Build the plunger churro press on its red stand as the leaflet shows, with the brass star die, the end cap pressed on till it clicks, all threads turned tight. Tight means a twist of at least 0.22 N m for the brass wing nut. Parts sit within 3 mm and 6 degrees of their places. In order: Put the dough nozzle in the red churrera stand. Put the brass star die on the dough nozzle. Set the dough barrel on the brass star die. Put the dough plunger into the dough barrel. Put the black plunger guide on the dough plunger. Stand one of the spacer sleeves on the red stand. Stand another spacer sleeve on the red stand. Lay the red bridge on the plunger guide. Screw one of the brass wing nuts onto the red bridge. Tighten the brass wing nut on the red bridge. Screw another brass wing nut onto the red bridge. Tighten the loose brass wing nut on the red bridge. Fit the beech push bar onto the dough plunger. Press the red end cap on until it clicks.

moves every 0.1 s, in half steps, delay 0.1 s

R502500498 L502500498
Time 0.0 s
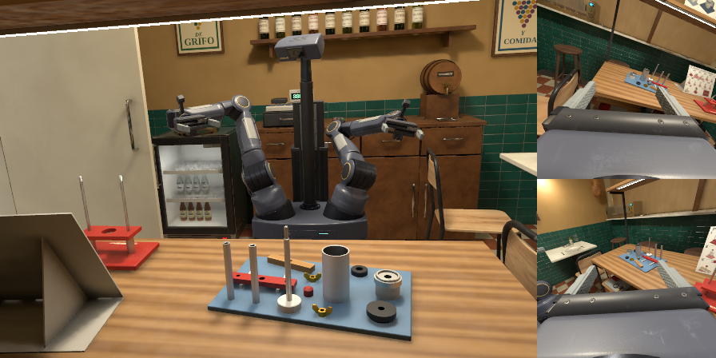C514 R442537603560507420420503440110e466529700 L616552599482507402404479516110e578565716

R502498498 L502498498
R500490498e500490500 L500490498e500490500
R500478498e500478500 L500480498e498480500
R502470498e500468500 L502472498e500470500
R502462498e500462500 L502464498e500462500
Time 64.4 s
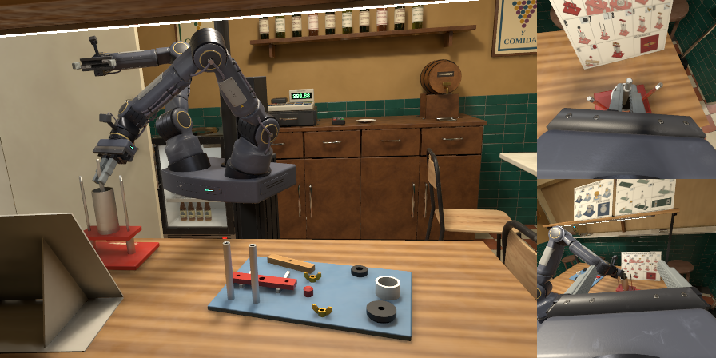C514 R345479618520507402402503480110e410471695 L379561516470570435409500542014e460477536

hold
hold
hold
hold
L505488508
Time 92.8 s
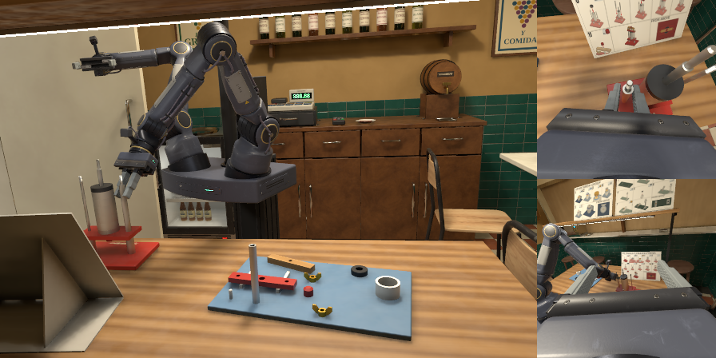C514 R345479618520507402402503480110e410471695 L395571513471573438409500542026e466473538

hold
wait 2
L505488508
L507476515
L514466523
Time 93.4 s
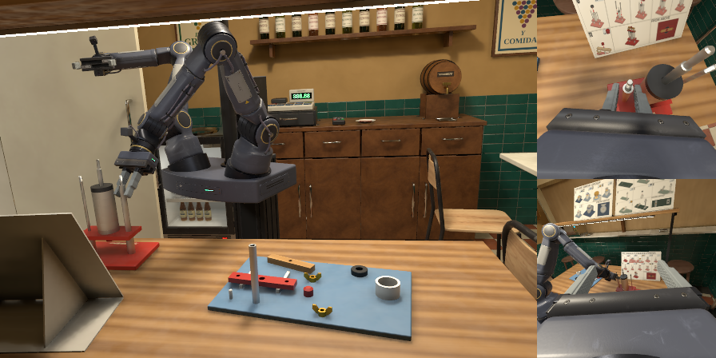C514 R345479618520507402402503480110e410471695 L395569515471573438409500542026e467472539

L520466529500498500512
L531472532500494500500
L544486529498490500500
L567500507498486500500
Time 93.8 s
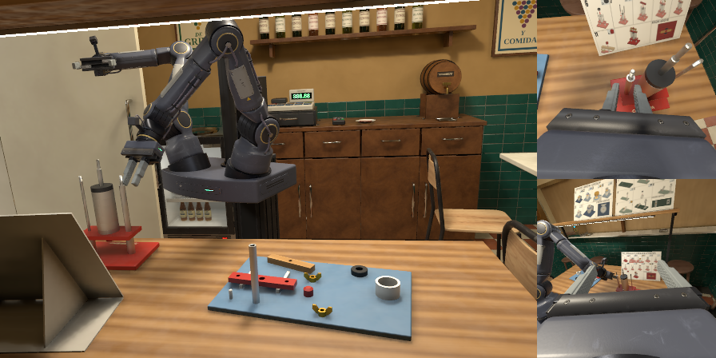C514 R345479618520507402402503480110e410471695 L401564521474573437408500538026e472467544

L585510479498482500500
L590514451500480502500
L591514435500478500500
L587510425498478500500
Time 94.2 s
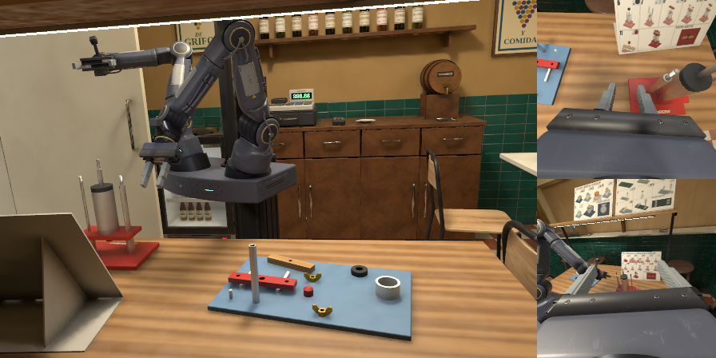C514 R346478618520507402402503480110e410471695 L419566512483572433403499525038e481465544

L586510419498476500500
L584508417498476500500
L582506417498478500500
L582506417498478500500
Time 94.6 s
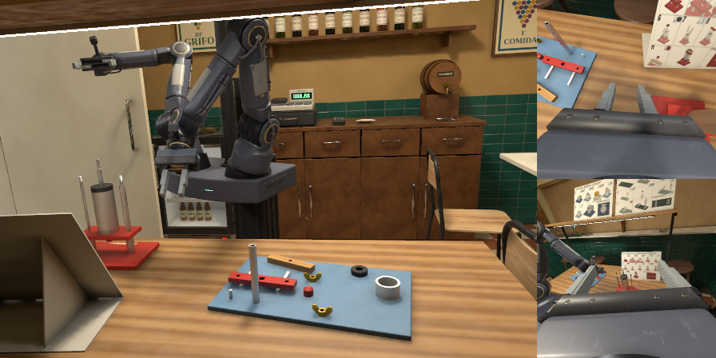C514 R346479618520507402402503480110e410471695 L437568495494572430400499508038e489466543

L582506417498476498500
L582504419498476498500
L582504419498478500500
L582502423498478500500
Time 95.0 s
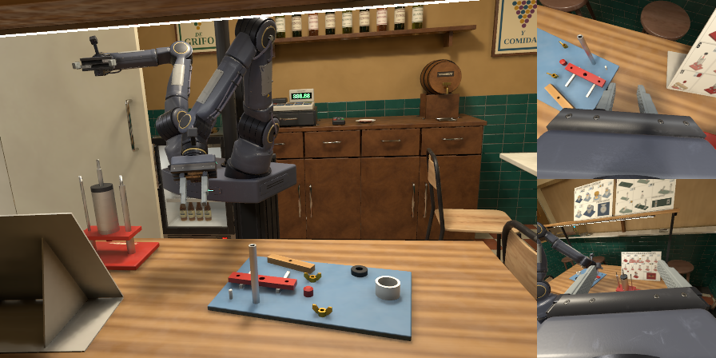C514 R346479618520507402402503480110e410471695 L454570477506571430400500491038e494467541

L587502427498478500500
L591504429498478500500
L593506433498480498500
L586514441498486498500
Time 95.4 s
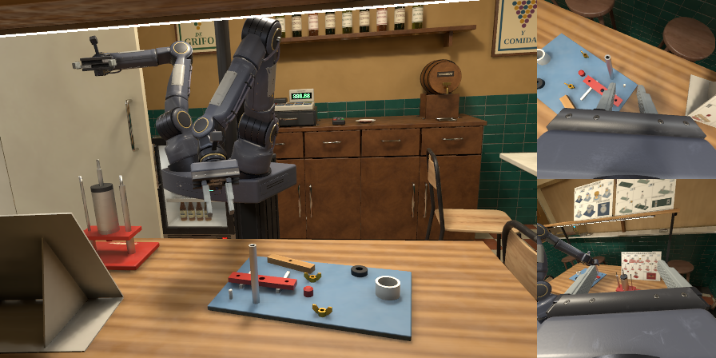C514 R346478618520507402402503480110e410471695 L473571461518570431403500475038e497469538

L572522448498492500500
L545524462e514522475
L524524476
L509514489
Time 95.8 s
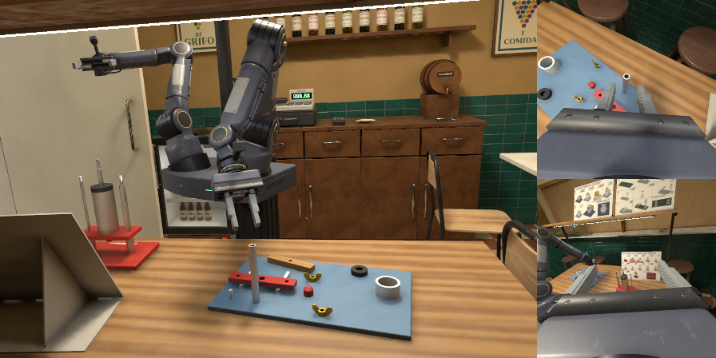C514 R346478618520507402402503480110e410471695 L484576452520570431404500472038e500474533

hold
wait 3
L500498500
L498498502
L498498502
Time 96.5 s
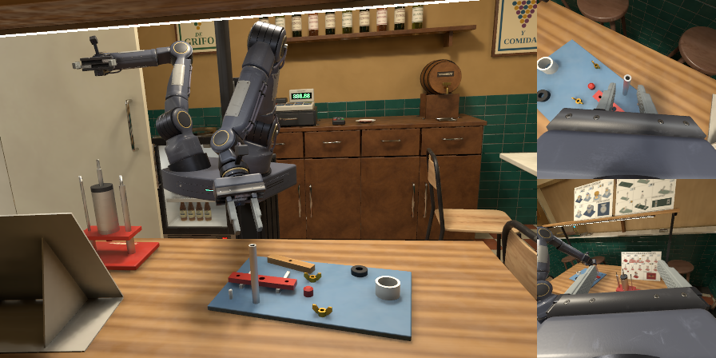C514 R346478618520507402402503480110e410471695 L484577452520569431404500472038e500474532

hold
hold
L502508494
L503518486
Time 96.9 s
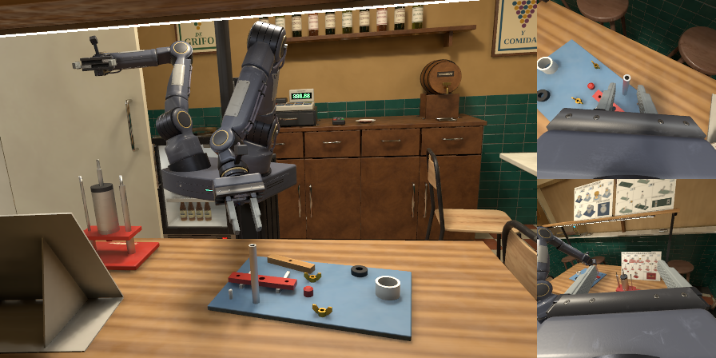C514 R346478618520507402402503480110e410471695 L484577451520569431404500472038e499475531

L508532475
L512542469
L510540469
L508532475
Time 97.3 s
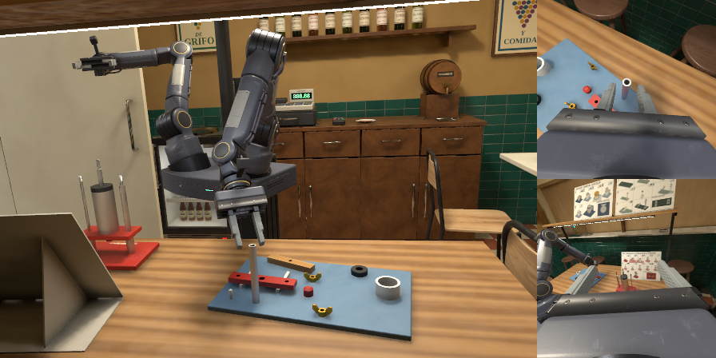C514 R346478618520507402402503480110e410471695 L486585445520570431404500472038e498481525

L507524483
L505514490
L502506496
hold
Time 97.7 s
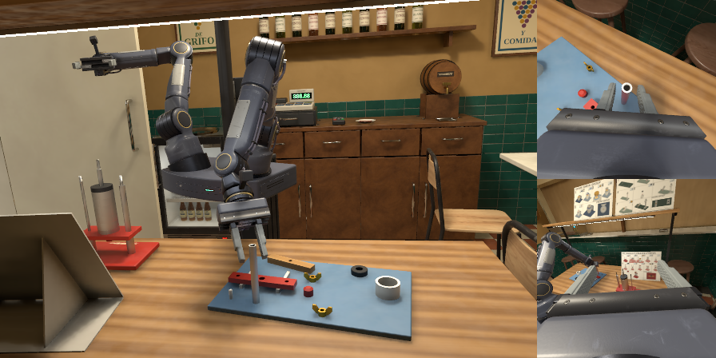C514 R346478618520507402402503480110e410471695 L487589442520570431404500472038e498485522

hold
L502500502500500500462
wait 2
L500498500
hold
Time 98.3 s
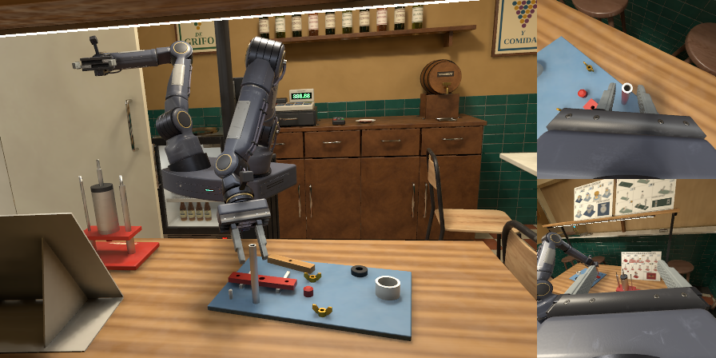C514 R346478618520507402402503480110e410471695 L487589442520570431404500472031e498485522

L500498502
hold
hold
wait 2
L500490502
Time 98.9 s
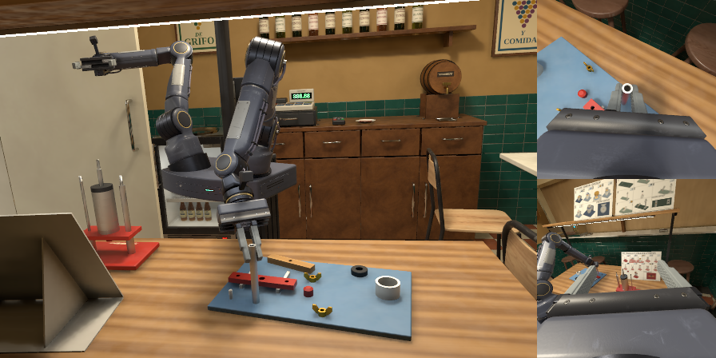C514 R346478618520507402402503480110e410471695 L487589442520569431404500472015e498485522

L500482502
L500472502
L500468502
L498462502
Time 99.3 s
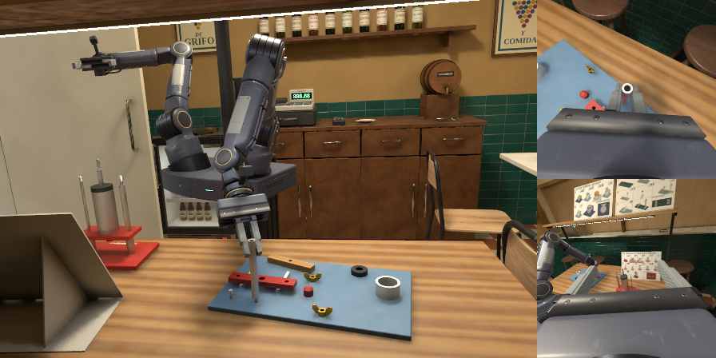C514 R346478618520507402402503480110e410471695 L487585442520570431404500472015e498482524

L492458507
L473458520500502500500
L452458534500504500500
L429460546500504500500
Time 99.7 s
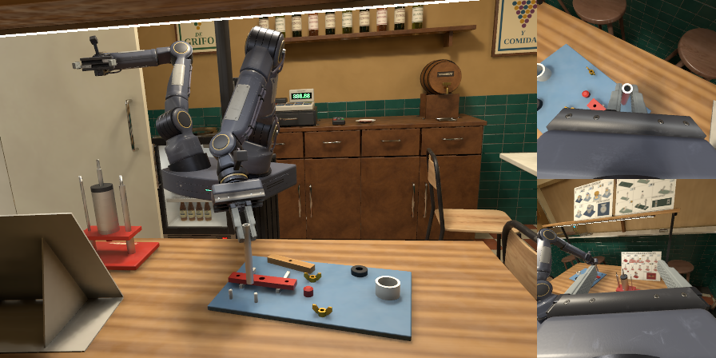C514 R346478618520507402402503480110e410471695 L481576446519570431404500473015e498476530

L414466553500506500500
L404466554500508500500
L406466549500506500500
L405460545500506500500
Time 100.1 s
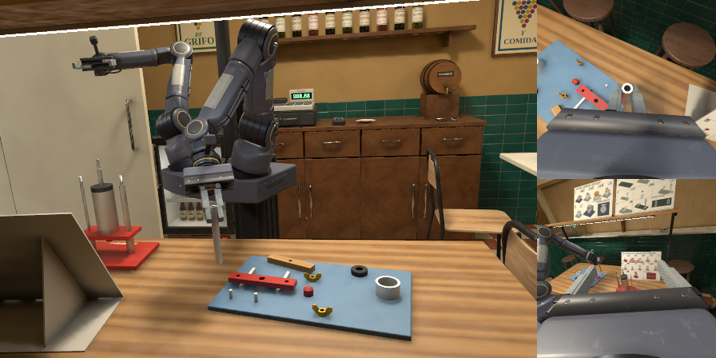C514 R346478618520507402402503480110e410471695 L461569457516570430403500478015e492472534

L403456544500508500500
L407452539500508500500
L407450539498508500500
L407450539498506500500
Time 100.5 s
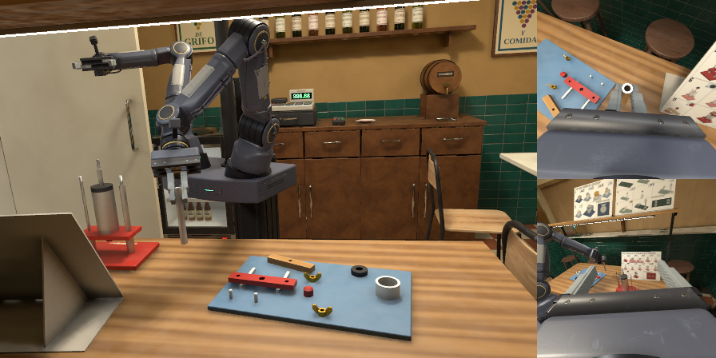C514 R346479618520507402402503480110e410471695 L440559466512569429401500483015e486469538

L409450541500506500500
L407446543500508502500
L411448543500508502500
L409448545500508500500
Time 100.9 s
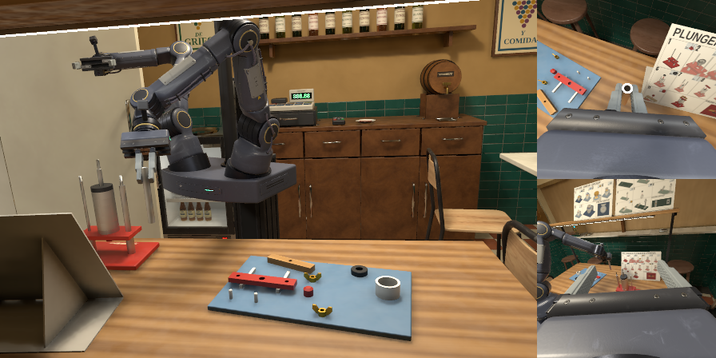C514 R346479618520507402402503480110e410471695 L420548475508570429401500489015e479468540

L411448547500508500500
L412448553498508500500
L412450557498506500500
L418456558500506500500
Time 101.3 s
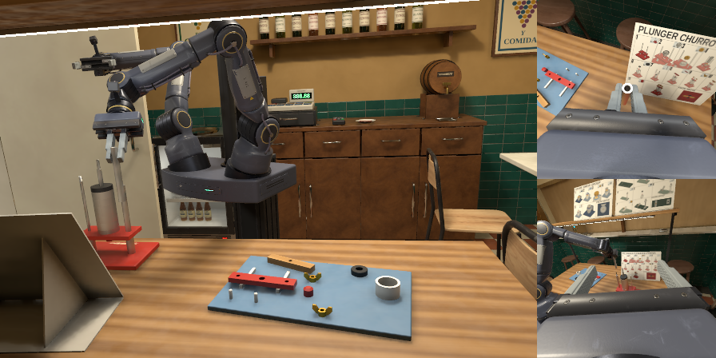C514 R345479618520507402402503481110e410471695 L401538486505569428400501494015e470469542

L417454563500508502500
L421458566500508502500
L419460572500508500500
L423466572500506500500
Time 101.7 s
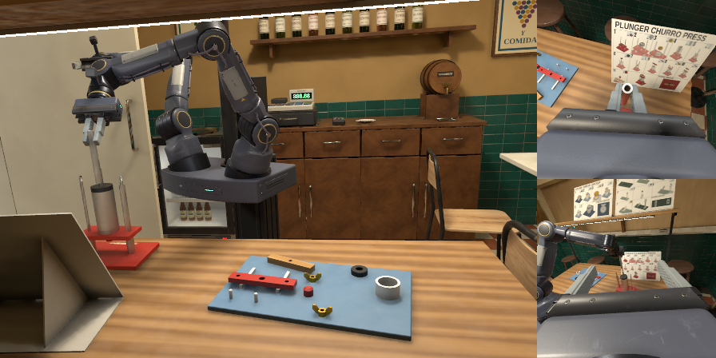C514 R345479618520507402402503481110e410471695 L383529500501570429400500499015e459470547

L425472572498504500500
L431482571
L445496562
L463508543
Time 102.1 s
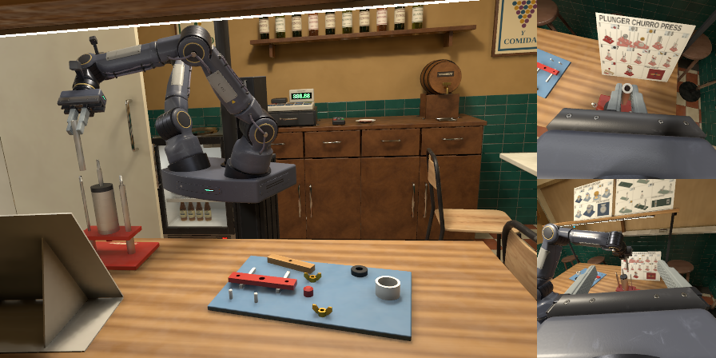C514 R345479618520507402402503481110e410471695 L368525515500570428400501501015e446474553

L486516521
L496512506
hold
hold
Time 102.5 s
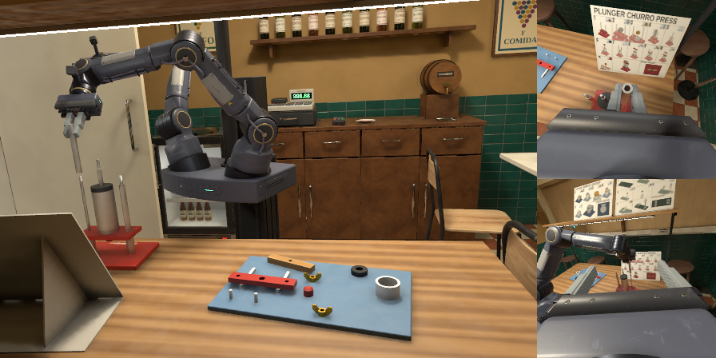C514 R345479618520507402402503480110e410471695 L365528518500569428400500501015e443475554

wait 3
L506496500
hold
L506498502
hold
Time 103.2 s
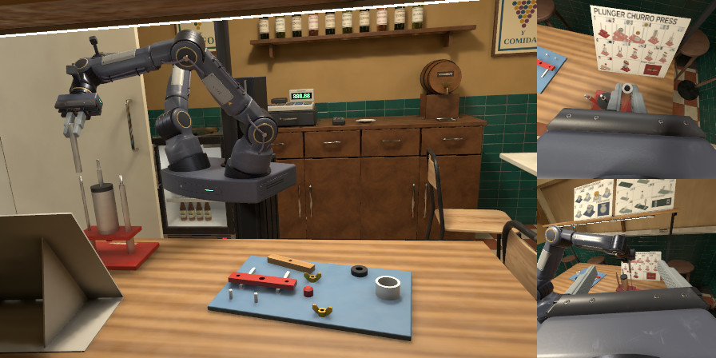C514 R345479618520507402402503480110e410471695 L366528518500569428400500501015e443475554

hold
L502504502500500502500
L502512502
L502516502
L504520502
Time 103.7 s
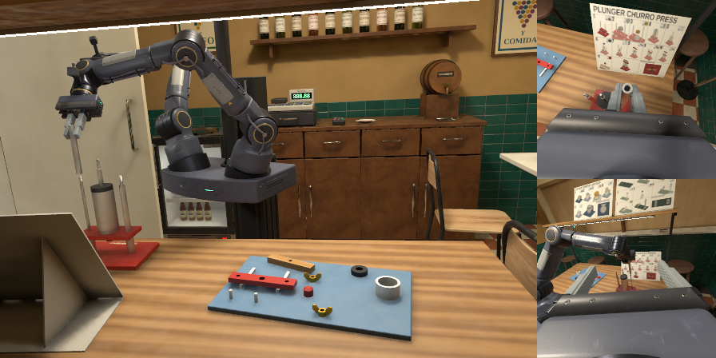C514 R345479618520507402402503480110e410471695 L365530518499569428400500501015e443475554

L504532500
L504546500
L502564502
L502576502
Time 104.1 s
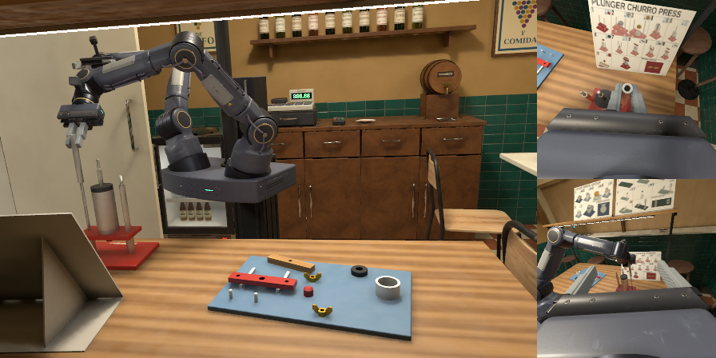C514 R345479618520507402402503480110e410471695 L366538518499569428400500501015e441478553

L502580502
L504582502
L504580502
L504576500
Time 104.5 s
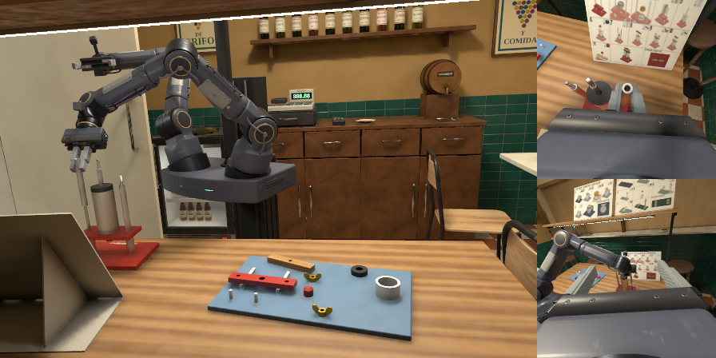C514 R345479618520507402402503480110e410471695 L366556518499569428400500501015e436483551

L504566500
L502548502
L502528502
L502516502
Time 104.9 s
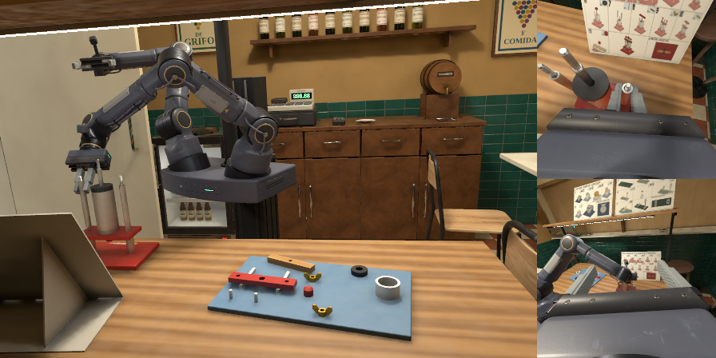C514 R345479618520507402402503480110e410471695 L366569518499569428400500501015e432488550

hold
hold
hold
L504498500500502500511
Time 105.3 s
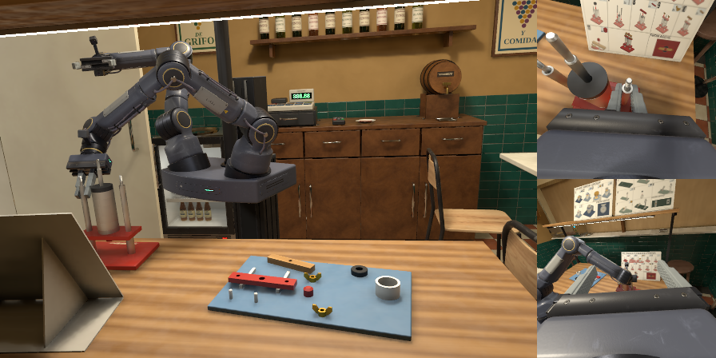C514 R345479618520507402402503480110e410471695 L365571518499570428400500501015e432488550

hold
hold
L502498502
hold
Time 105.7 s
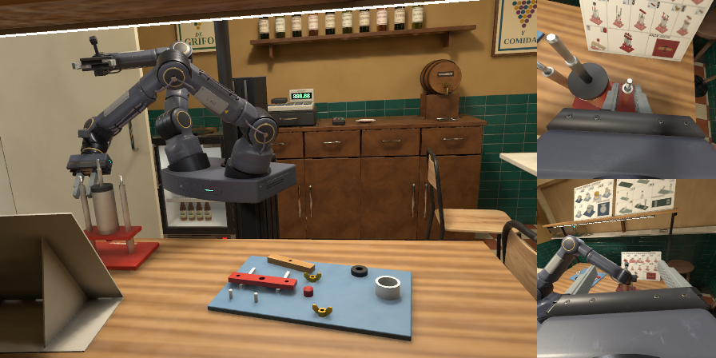C514 R345479618520507402402503480110e410471695 L366571518499570428400500502026e432488550

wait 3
L503488508
L503476516
L506468526
L512464529500502502524
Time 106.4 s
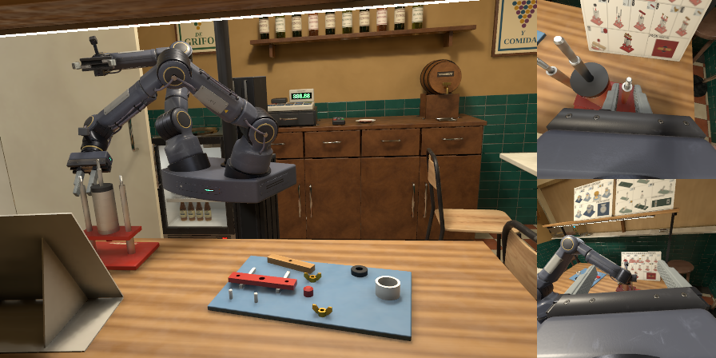C514 R345479618520507402402503480110e410471695 L366568520498569428400500502026e433486551

L520464531500506500500
L529468532500510500500
L541468537500516500500
L553464538500522500500
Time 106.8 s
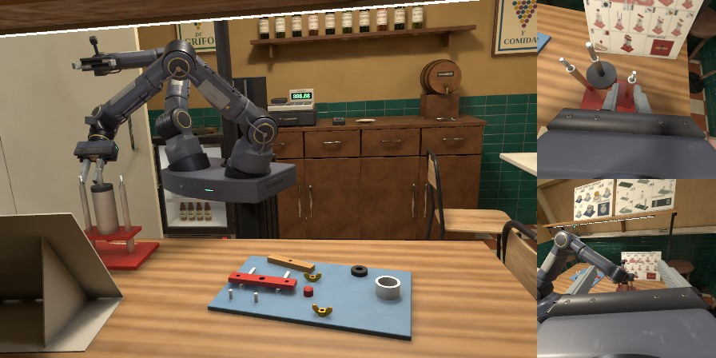C514 R345479618520507402402503480110e410471695 L370561527494569428400499508033e440478553

L573462533500528500500
L590464523502534500500
L600470500502536500500
L598482474500536500500
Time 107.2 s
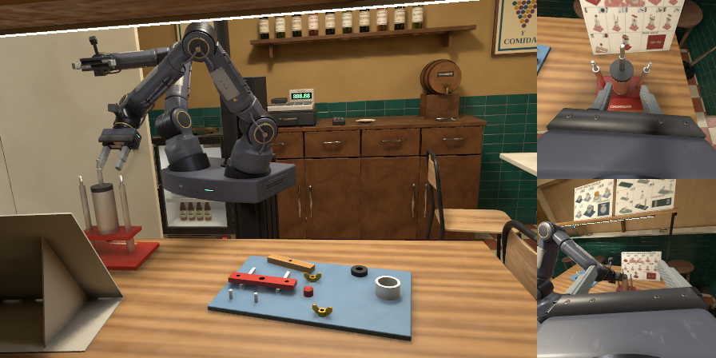C514 R346479618520507402402503480110e410471695 L386553533478570432405499530050e463465552

L592492449500538500500
L585500433500538498500
L575506426500536498500
L570510418500538500500
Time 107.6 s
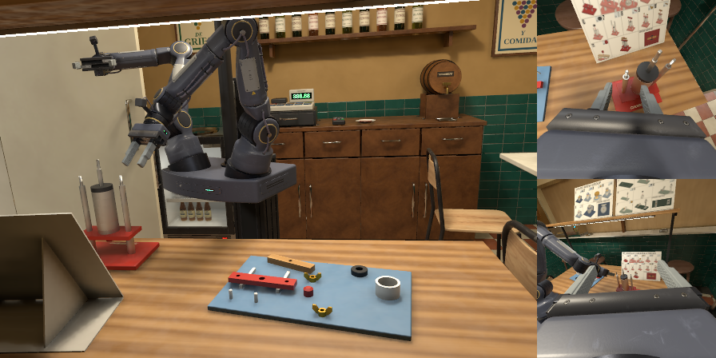C514 R346478618520507402402503480110e410471695 L405552521460569440417500556050e490460553

L566514419500538500500
L566518419500538500500
L564520417500538500500
L566524417502538500500
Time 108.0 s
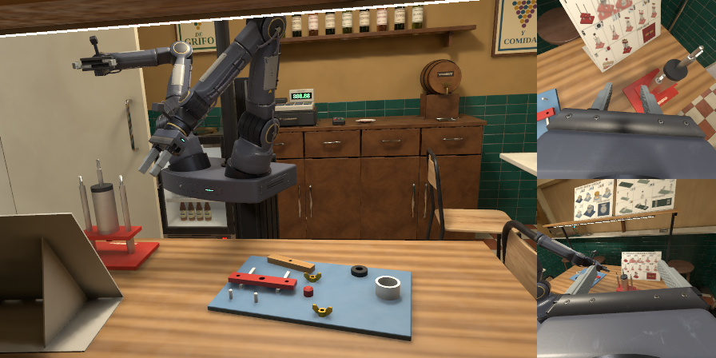C514 R346478618520507402402503480110e410471695 L419556504445569453436500576050e503461554

L566526421502538500500
L568528423500536500500
L571530426500538500500
L575534428500538502500
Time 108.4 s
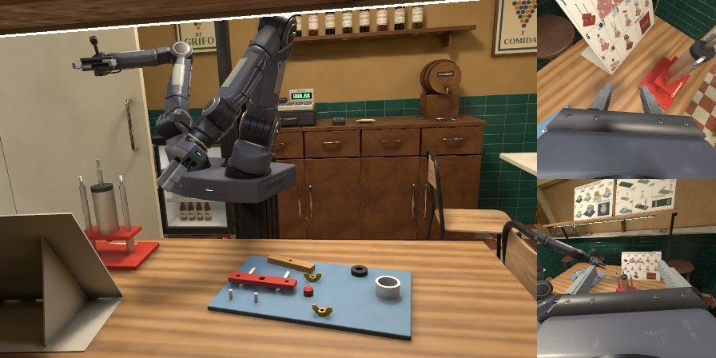C514 R346478618520507402402503480110e410471695 L433561487435570471459500591050e509467544

L579538434500538502500
L580538440500538500500
L584540445500538500500
L589544453500538500500
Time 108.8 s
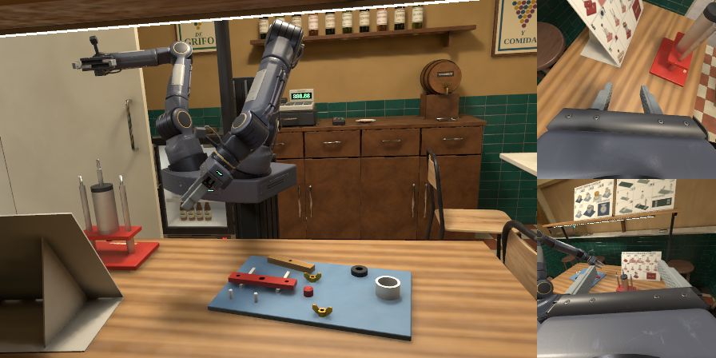C514 R346478618520507402402503480110e410471695 L450569472429570491487500599050e513478531

L591548459500538500500
L594548465500538500500
L592550471500536500500
L594554475500534500500
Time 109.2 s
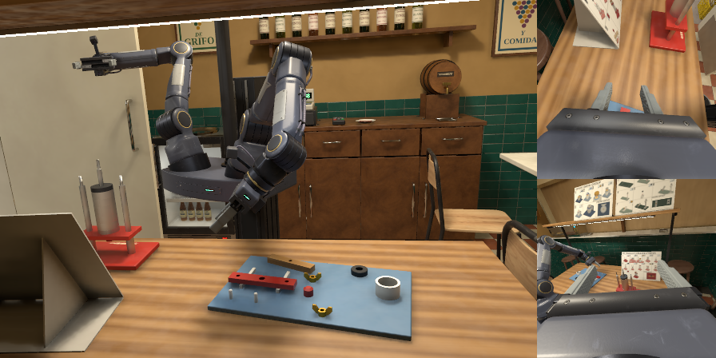C514 R346478618520507402402503480110e410471695 L470580464429570511515500599050e517495519

L593558479500526500500
L589558481500518500500
L577560486
L562560493
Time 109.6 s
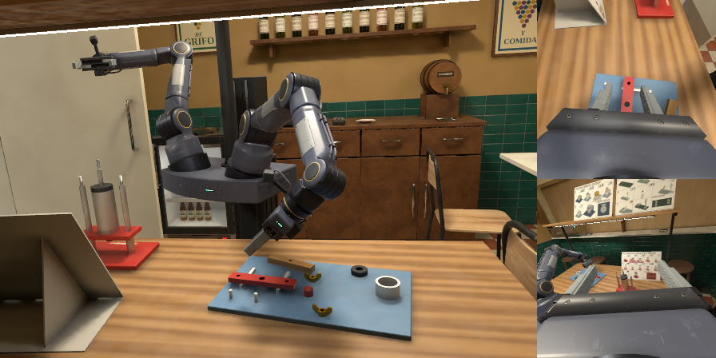C514 R346478618520507402402503480110e410471695 L489593459432569524532499595050e521515512

L534548499498500500500
L510534503
L498518504
hold
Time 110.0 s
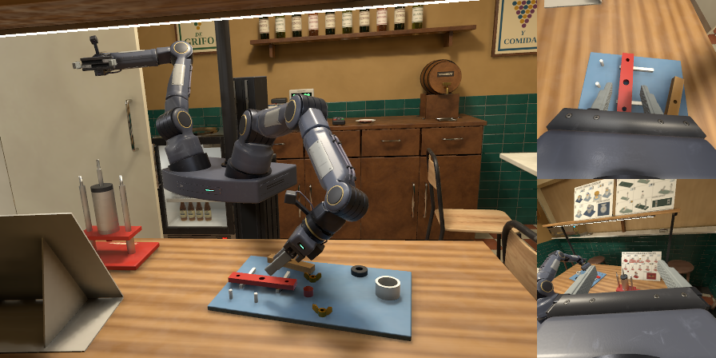C514 R346478618520507402402503480110e410471695 L495602458432569524533500595050e522522511

hold
hold
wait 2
L498498502
L496498502
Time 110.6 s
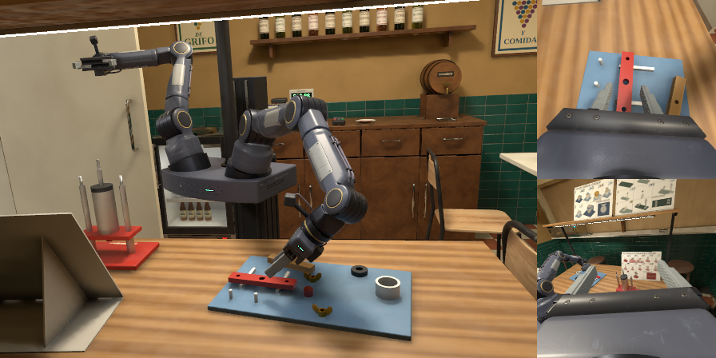C514 R346478618520507402402503480110e410471695 L495603459432569523532500595050e522522511

hold
hold
hold
L490508505
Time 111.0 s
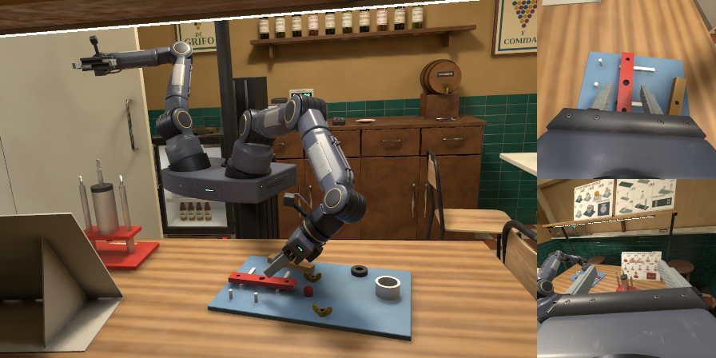C514 R346478618520507402402503480110e410471695 L495603459432569523532500595050e522521511

L481518508
L473526510
L473528510
L477524510
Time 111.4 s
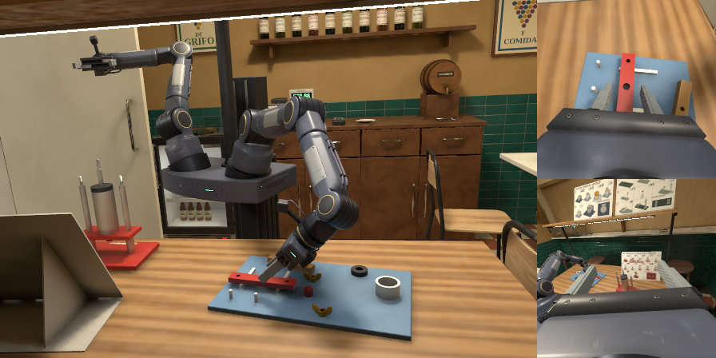C514 R346478618520507402402503480110e410471695 L490608460432569523532500595050e521522510

L483516507
hold
L498502504
hold
